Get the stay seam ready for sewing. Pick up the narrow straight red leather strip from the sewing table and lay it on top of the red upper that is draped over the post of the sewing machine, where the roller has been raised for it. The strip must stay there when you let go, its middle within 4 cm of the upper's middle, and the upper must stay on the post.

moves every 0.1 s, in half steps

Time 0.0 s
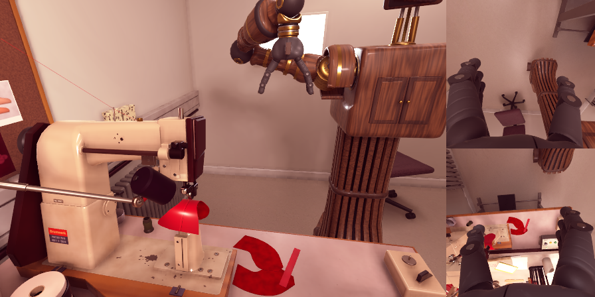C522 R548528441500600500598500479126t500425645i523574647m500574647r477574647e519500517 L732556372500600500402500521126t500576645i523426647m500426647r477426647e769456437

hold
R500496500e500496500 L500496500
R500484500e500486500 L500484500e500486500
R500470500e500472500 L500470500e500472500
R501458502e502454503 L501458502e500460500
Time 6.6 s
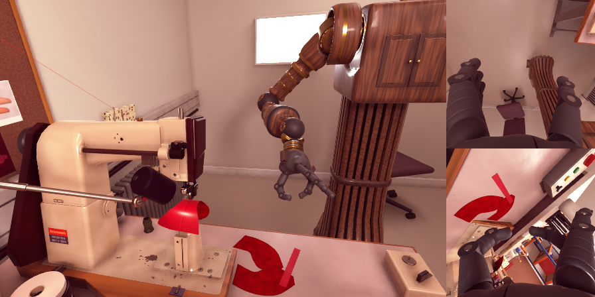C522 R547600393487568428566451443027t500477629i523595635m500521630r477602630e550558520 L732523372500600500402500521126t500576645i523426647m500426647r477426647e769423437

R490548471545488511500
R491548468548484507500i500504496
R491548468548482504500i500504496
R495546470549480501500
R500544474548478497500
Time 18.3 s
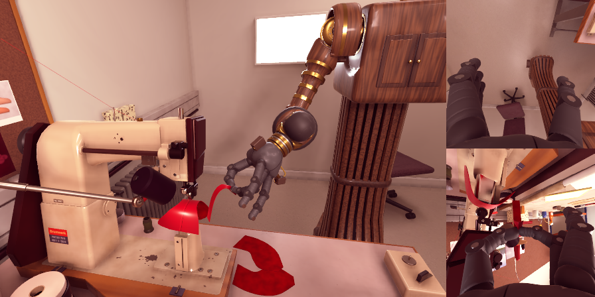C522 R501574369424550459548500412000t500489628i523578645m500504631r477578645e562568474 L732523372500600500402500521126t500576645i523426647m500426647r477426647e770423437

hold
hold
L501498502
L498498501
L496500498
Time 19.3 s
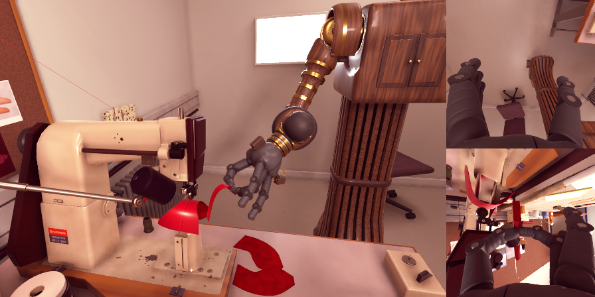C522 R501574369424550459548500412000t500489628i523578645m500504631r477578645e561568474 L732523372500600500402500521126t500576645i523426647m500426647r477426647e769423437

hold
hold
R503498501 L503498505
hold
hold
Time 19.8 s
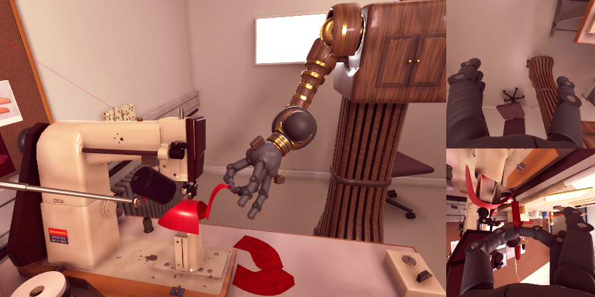C522 R501574369424550459548500412000t500489628i523578645m500504631r477578645e561568474 L732523372500600500402500521126t500576645i523426647m500426647r477426647e770423437

R502500496
hold
hold
hold
hold
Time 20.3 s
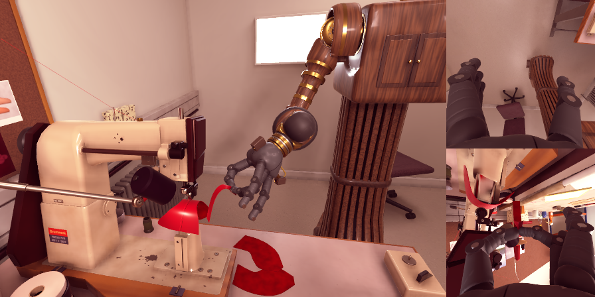C522 R502574368424550458548500412000t500489628i523578645m500504631r477578645e562568474 L732523372500600500402500521126t500576645i523426647m500426647r477426647e770423437

hold
hold
hold
hold
hold
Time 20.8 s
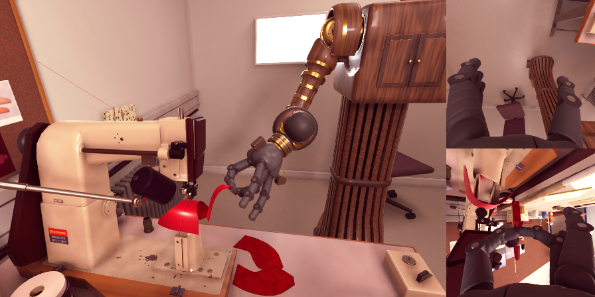C522 R502574368424550458548500412000t500489628i523578645m500504631r477578645e562568474 L732523372500600500402500521126t500576645i523426647m500426647r477426647e770423437

hold
hold
hold
R499498506 L499498503
R496500505 L497500499
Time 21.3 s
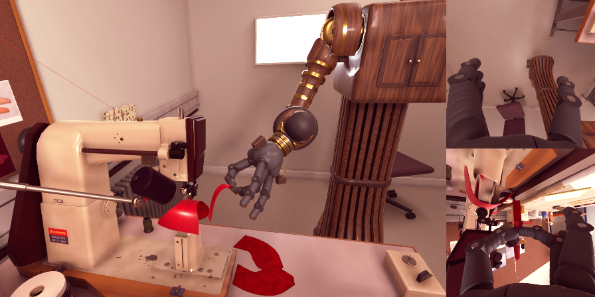C522 R502574369424550458548500412000t500489628i523578645m500504631r477578645e562568474 L733523373500600500402500521126t500576645i523426647m500426647r477426647e770423438

L497500495
L498500497
R500498500
hold
hold
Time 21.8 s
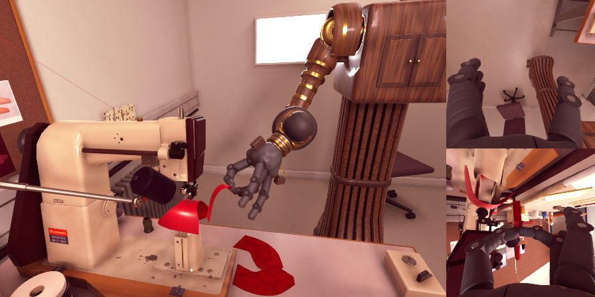C522 R501574369424550459548500412000t500489628i523578645m500504631r477578645e561568474 L732523372500600500402500521126t500576645i523426647m500426647r477426647e769423437

hold
hold
R502500499
R503498501
R504498499
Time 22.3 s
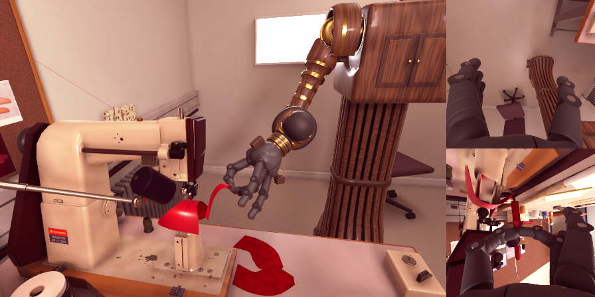C522 R501574369424550459548500412000t500489628i523578645m500504631r477578645e562568474 L732523372500600500402500521126t500576645i523426647m500426647r477426647e770423437

hold
hold
hold
hold
hold
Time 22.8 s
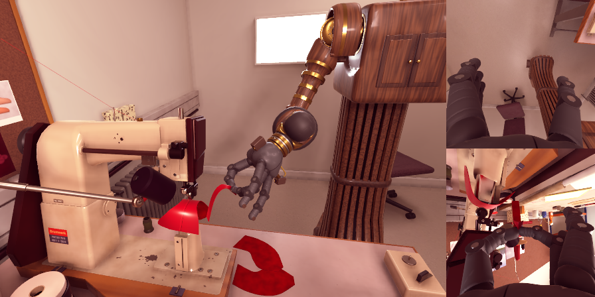C522 R502574369424550458548500412000t500489628i523578645m500504631r477578645e562568474 L732523372500600500402500521126t500576645i523426647m500426647r477426647e770423437

R491500504
R481502508
R467504512
R458506516
R461516524503496498500
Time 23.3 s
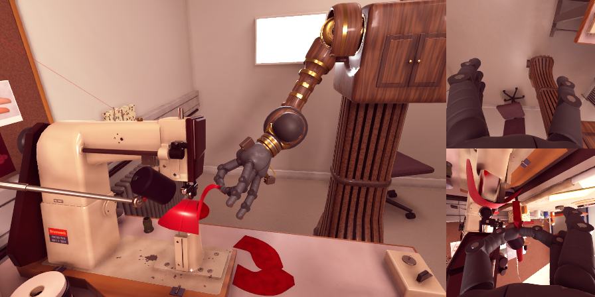C522 R494575371424550458548500412000t500489628i523578645m500504631r477578645e556566477 L732523372500600500402500521126t500576645i523426647m500426647r477426647e770423437

R472526530504492495500
R485532532503486493500
R496534534504484492500
R500534536506482491500 L501498504
R498534533506480491500 L500498500
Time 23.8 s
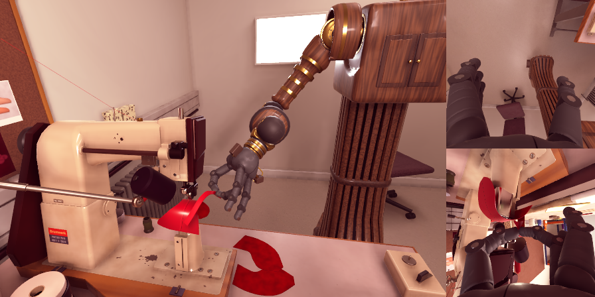C522 R492584379433556452559500419000t500489628i523578645m500504631r477578645e547560491 L733523373500600500402500521126t500576645i523426647m500426647r477426647e770423438

R492536532506478491500 L497500495
R491534530507478493500
R489530531509476492500
R489524531509476492500
R485516529506476494500
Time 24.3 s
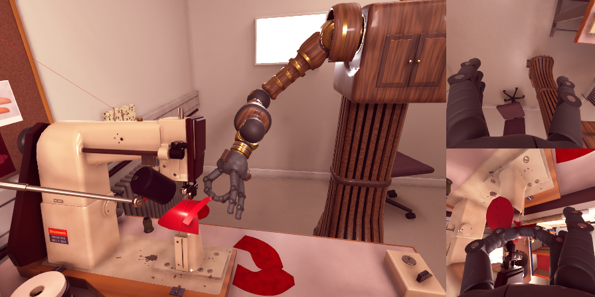C522 R489593388450565443576501435000t500488629i523578645m500504631r477578645e535549504 L732523372500600500402500521126t500576645i523426647m500426647r477426647e769423437

R479512526504478495500
R473508518502482496500
R470504513502484499500
R471502510502488499500
R472498509500490500500
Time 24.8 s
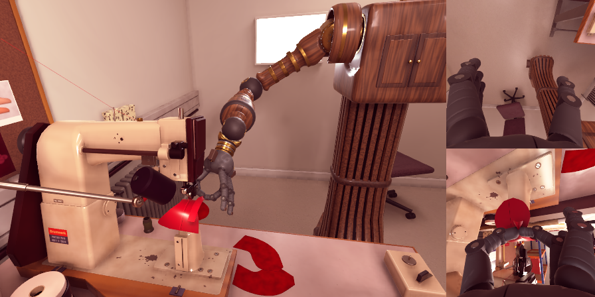C522 R482595392461567437585500447000t500488629i523578645m500504631r477578645e528538509 L732523372500600500402500521126t500576645i523426647m500426647r477426647e769423437

R474496508498490501500
R476496507497490502500 L501498502
R480494499495492503500 L503498501
R486494493493494504500 L502500499
R490494492493496504500
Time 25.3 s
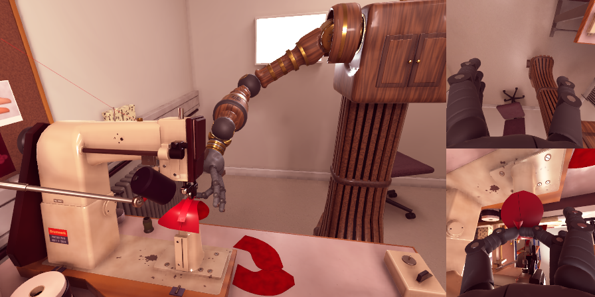C522 R476593392464563432589501453000t500488629i523578645m500504631r477578645e526534510 L732523372500600500402500521126t500576645i523426647m500426647r477426647e770423437

R498494497
R500496500498498501500
hold
R498500504
hold
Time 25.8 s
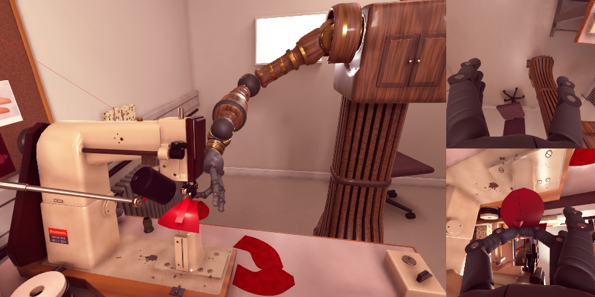C522 R476593392464562430589501455000t500488629i523578645m500504631r477578645e526534510 L732523372500600500402500521126t500576645i523426647m500426647r477426647e770423437

R500498500
Rt500506497
Rt500501498i500507497m500497496r500506497
Rt500492501i500517490m500511499r500514492
Rt500486501i500518489m500520500r500523485
R500500500t500484502i500514490m500521501
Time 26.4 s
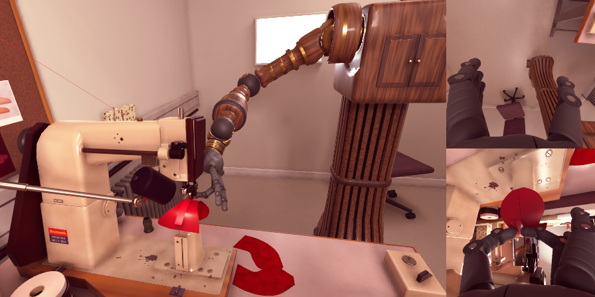C522 R476593391464562430589501455010t500484629i523590639m500511630r477590639e526534510 L732523372500600500402500521126t500576645i523426647m500426647r477426647e770423437

Rt500489501i500512491m500514501
Rr500506495
hold
Rt500499500
hold
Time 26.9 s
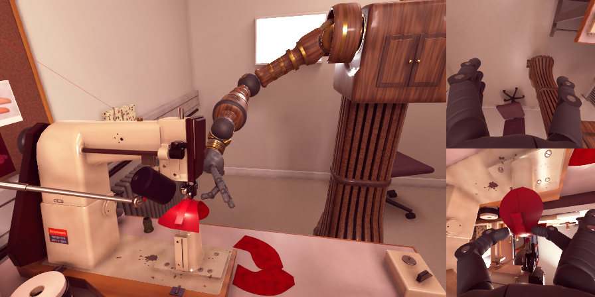C522 R477593392464562430589501455034t500473629i523602629m500525631r477602629e526534510 L733523373500600500402500520126t500576645i523426647m500426647r477426647e770423438

R498500501t500498500m500503500
R501498504499504498500t500492502m500511505
R504496507499506498500t500488508m500513508
R513494508500508500500t500489507m500510507
R518492512501512502500
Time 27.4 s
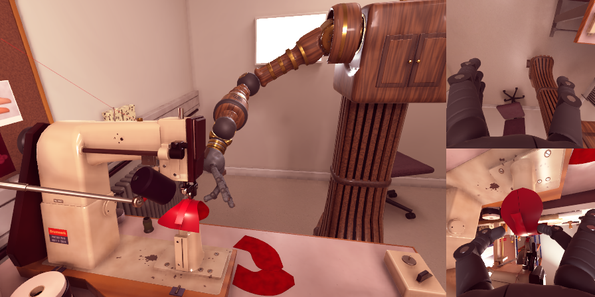C522 R477592393462562432587500451056t500463635i523602629m500537638r477603629e525532511 L732523372500600500402500521126t500576645i523426647m500426647r477426647e769423437

R520490516500518500500
R522488519500520500500
R526488521500522500500
R530486523500524500500
R538486521500526500500 L501498502
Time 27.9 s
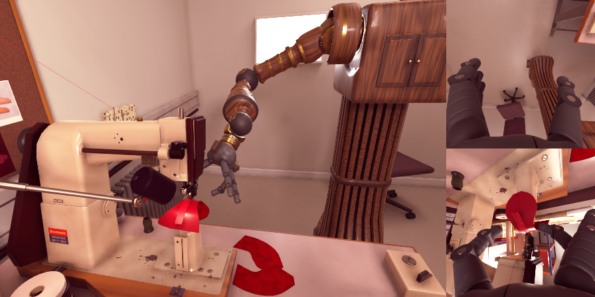C522 R483590398450562439578500437061t500460638i523602629m500538639r477603629e524529514 L732523372500600500402500521126t500576645i523426647m500426647r477426647e769423437

R550486515500528500500 L502500499
R561486512500530500500
R567486511500528500500
R572488510500524500500
R572490510500520500500
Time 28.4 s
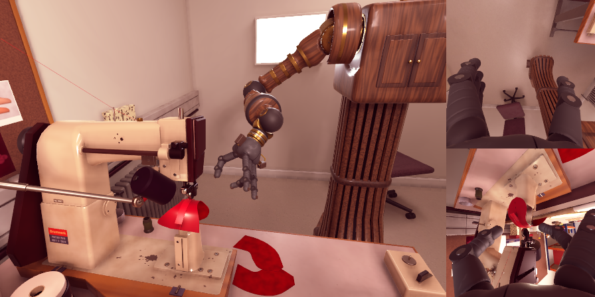C522 R498586402437562454559500419060t500460637i523602629m500538639r477603629e534544514 L732523372500600500402500521126t500576645i523426647m500426647r477426647e770423437

R556494509500514500500
R535498506501508502500
R516498502
hold
hold
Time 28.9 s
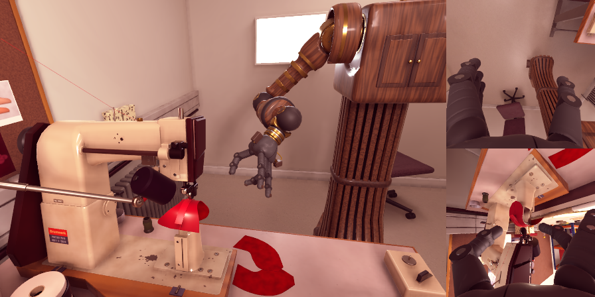C522 R508585403432562460552501414060t500460637i523602629m500538639r477603629e542554512 L732523372500600500402500521126t500576645i523426647m500426647r477426647e769423437

hold
hold
R502498503 L502498503
R499500503
L498500497
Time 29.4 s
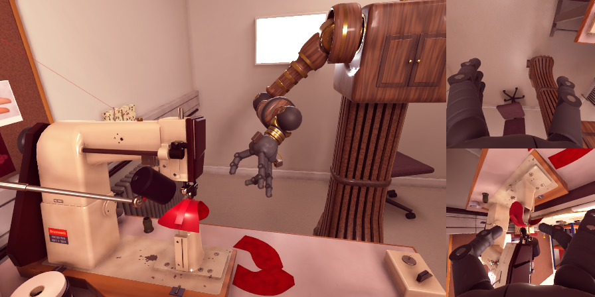C522 R509585403432562460552501414060t500460637i523602629m500538639r477603629e542554512 L733523373500600500402500521126t500576645i523426647m500426647r477426647e769423437

hold
hold
hold
hold
R501498502
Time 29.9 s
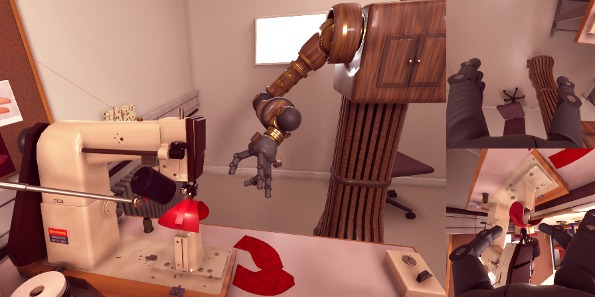C522 R508585403432562460551501414060t500460637i523602629m500538639r477603629e542554512 L732523372500600500402500521126t500576645i523426647m500426647r477426647e769423437

hold
hold
R502500499 L500500500
R502500496 L502500499
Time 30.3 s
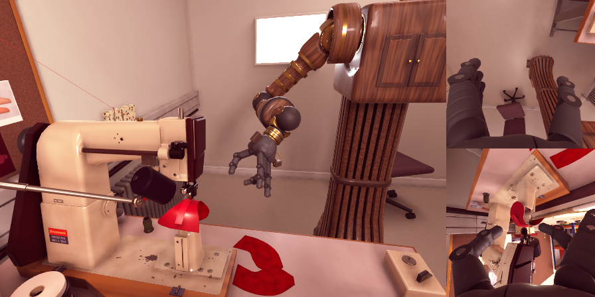C522 R508585404432562460552501414060t500460637i523602629m500538639r477603629e542554512 L732523372500600500402500521126t500576645i523426647m500426647r477426647e769423437

hold
hold
hold
L499498503
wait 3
R500498500
hold
hold
L500500500
R500500500
L501500502
hold
L499498503
L498500497
L497500495
done
